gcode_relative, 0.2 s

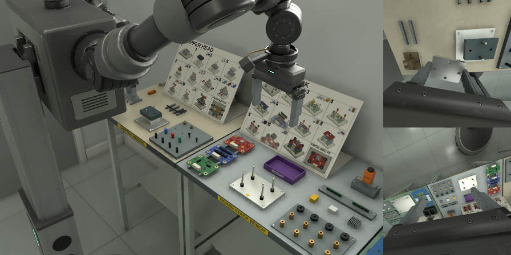R 358 -505 1313, 0 0 -100, 0 100 0, 110. L 396 355 974, 0 0 -100, -18 -98 0, 71. Base. Camera -247 -1032 1774, 48 69 -54, 82 -58 -1

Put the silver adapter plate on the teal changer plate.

T2 G91 G1 X15.6 Y-34.2 Z6.1 A0.0 B-0.2 C6.4 S61.2
